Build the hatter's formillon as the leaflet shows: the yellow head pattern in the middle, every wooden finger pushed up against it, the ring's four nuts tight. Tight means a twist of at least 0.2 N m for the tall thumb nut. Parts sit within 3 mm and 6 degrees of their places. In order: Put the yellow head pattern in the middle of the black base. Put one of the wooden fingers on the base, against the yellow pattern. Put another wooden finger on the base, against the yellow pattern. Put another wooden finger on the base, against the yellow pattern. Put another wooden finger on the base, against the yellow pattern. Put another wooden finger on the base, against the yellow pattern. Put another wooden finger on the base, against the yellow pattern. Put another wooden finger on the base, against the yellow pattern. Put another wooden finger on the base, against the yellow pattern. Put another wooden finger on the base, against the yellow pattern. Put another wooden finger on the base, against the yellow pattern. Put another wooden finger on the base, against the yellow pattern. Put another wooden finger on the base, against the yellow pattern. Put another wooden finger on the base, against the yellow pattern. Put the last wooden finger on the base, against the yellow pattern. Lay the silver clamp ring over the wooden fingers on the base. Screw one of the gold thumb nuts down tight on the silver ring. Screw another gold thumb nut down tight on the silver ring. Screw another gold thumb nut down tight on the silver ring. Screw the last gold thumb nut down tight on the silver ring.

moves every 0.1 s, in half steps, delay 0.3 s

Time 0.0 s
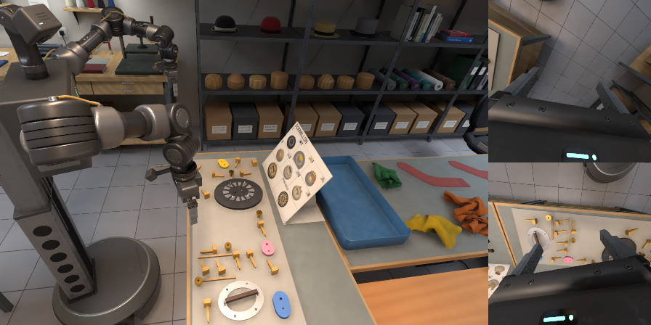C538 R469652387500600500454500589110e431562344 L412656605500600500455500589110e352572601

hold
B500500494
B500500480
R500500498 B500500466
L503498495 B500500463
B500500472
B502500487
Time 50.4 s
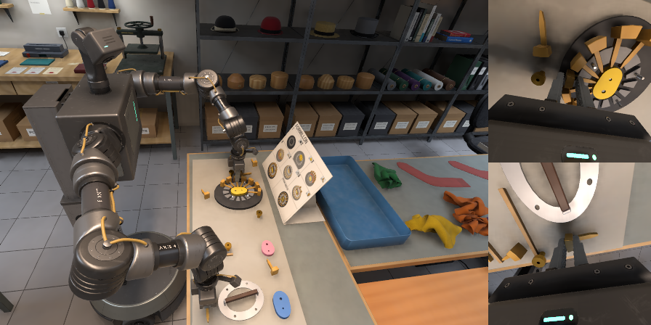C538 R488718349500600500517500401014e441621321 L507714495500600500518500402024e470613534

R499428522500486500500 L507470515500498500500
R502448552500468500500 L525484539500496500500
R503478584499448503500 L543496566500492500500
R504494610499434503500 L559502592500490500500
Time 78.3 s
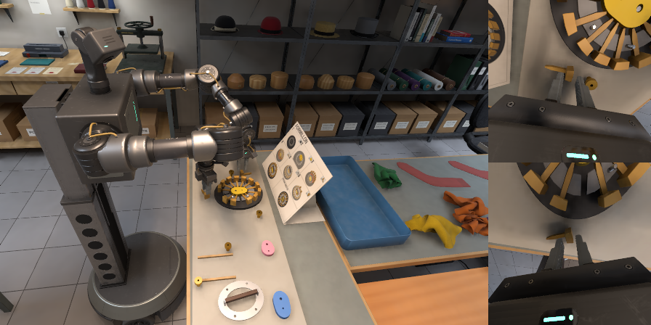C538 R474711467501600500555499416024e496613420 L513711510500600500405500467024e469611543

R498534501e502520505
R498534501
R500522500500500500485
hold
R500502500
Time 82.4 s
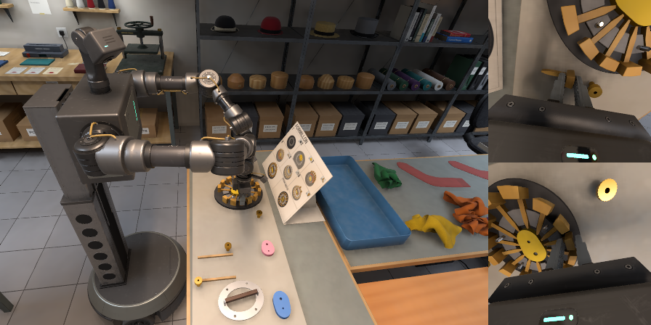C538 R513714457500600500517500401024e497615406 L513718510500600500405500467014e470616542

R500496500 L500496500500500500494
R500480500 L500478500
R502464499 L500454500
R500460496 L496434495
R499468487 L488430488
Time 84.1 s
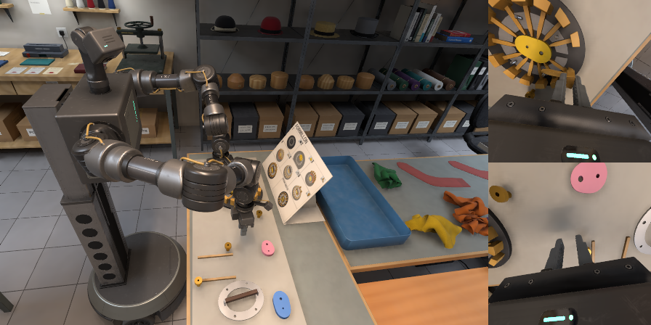C538 R514706404501600501525500403024e483607360 L486702469500600501407501462014e468606522

R502500383 L495536494
R503498382498496501500 L499540498
R502500383498494501500 L500528500
R500502394
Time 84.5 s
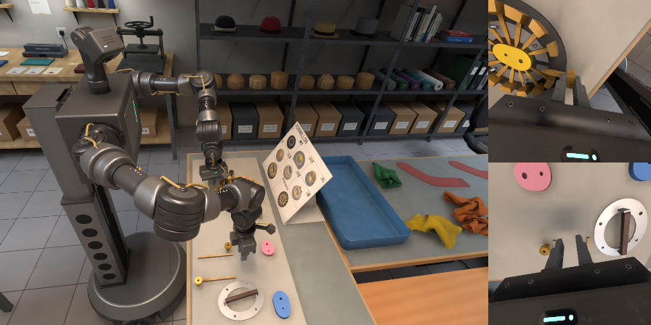C538 R514706379500600501529500404024e472610344 L482707464500600500408500461014e468610517

R499506421499496498500
R500512452 L498500501
R501520478
R501522493
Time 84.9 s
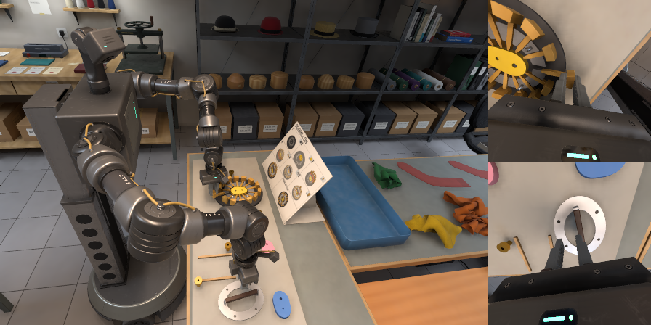C538 R514707356500600500532500405024e463612335 L482711463500600500408500461014e468613516

R500514500e503514501
hold
hold
R501500502
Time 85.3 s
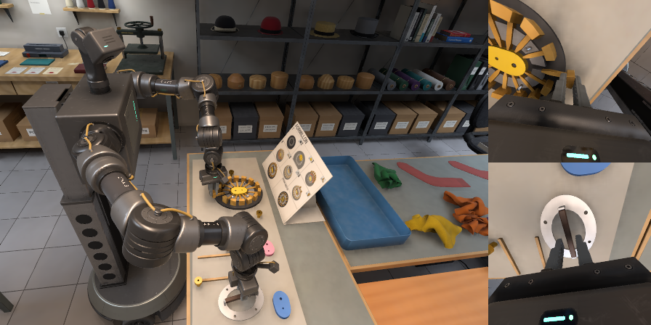C538 R515711353500600500533500406024e463615334 L482711464500600500408500461014e468613516

R501500502 L501500502
L503508501
L503516503
L506516504500498500500
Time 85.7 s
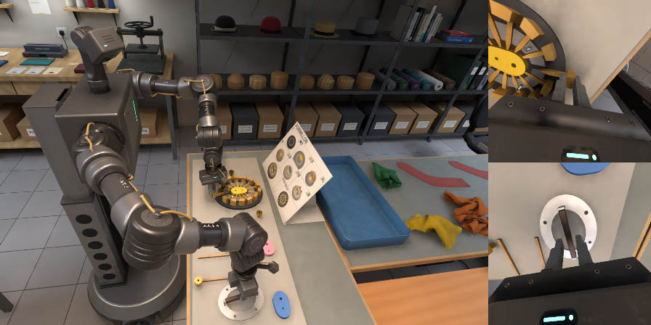C538 R515711354500600500533500406024e463615334 L482711464500600500408500461014e468613516

L512510508
L523504512
L533502514
L527500512
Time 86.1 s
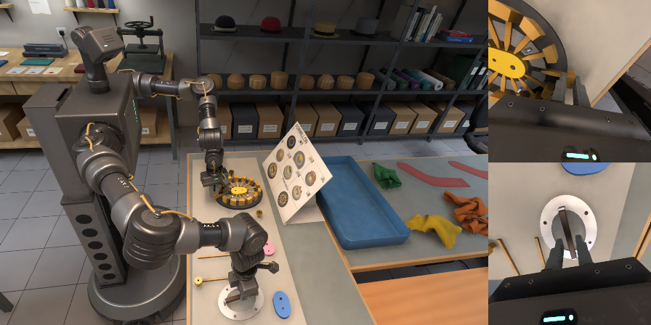C538 R515711353500600500533500406024e463615334 L484714464500600500408500460014e468615516

L517500508500500500510
L509500505
hold
hold
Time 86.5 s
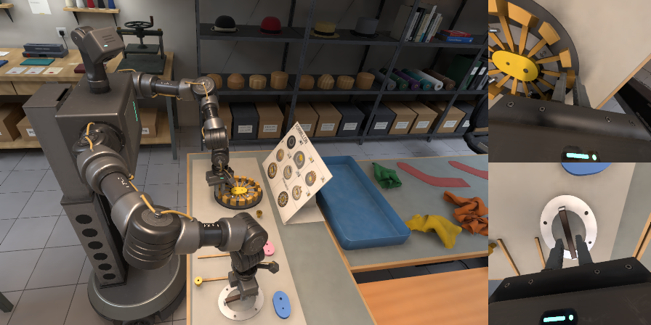C538 R515711354500600500533500406024e463615334 L489714467500600500408500460015e469615517

L500496500
L500480500
L498464501
L497460503
L494470511
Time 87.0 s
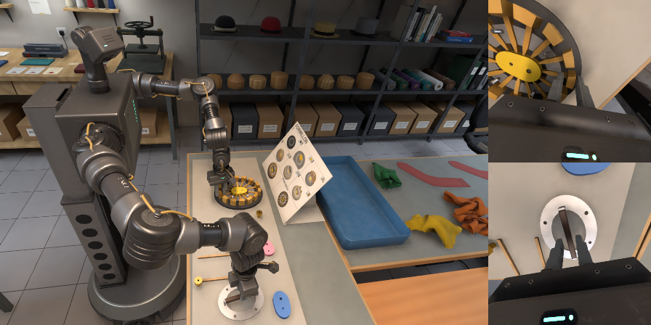C538 R515711354500600500533500406024e463615334 L490713467500600500408500460024e469614517

L483484541
L472494570
L461500597e503482593
L455500613
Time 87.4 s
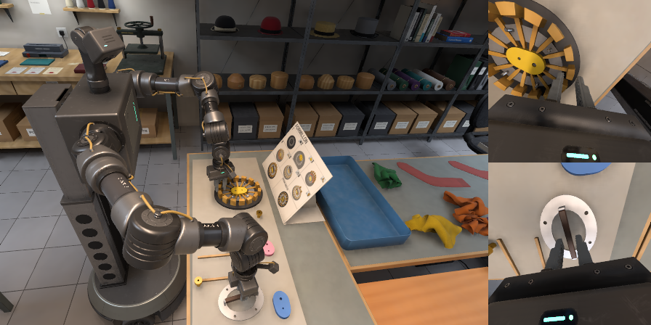C538 R515711353500600500533500406024e463615334 L488706471500600500408500460024e469609522

L450498622
L449500620
L452502616
L457500608
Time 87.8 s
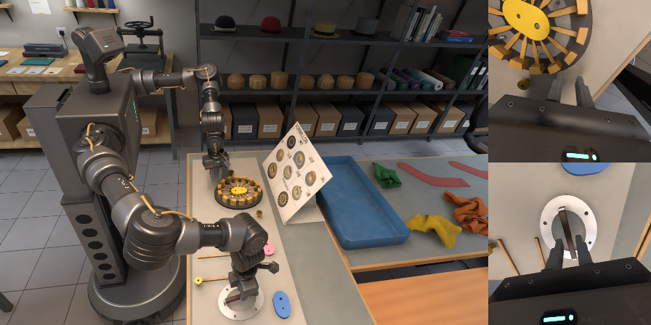C538 R515711354500600500533500406024e463616334 L480706490500600500408500460024e468606546

L467500581
L478500552
L489500525
hold
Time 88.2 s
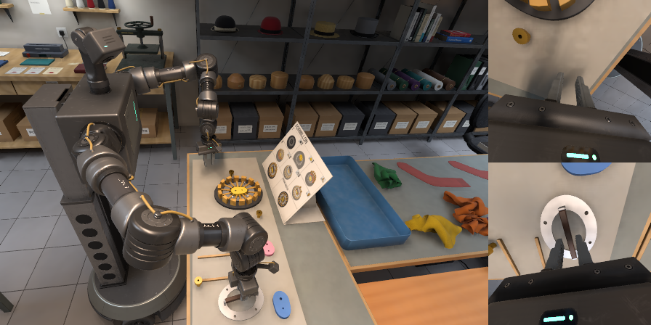C538 R515711354500600500533500406024e463616334 L470706514500600499408500460024e463605567

hold
hold
R499516503
R499532503
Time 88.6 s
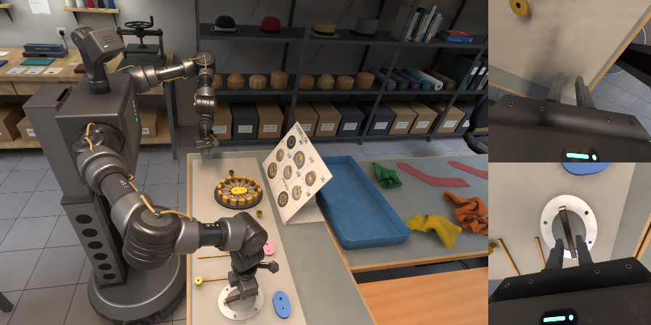C538 R515711353500600500533500406024e463616334 L468706518500600500408500460024e462605570

R500534500
R500524500500500500483
hold
hold
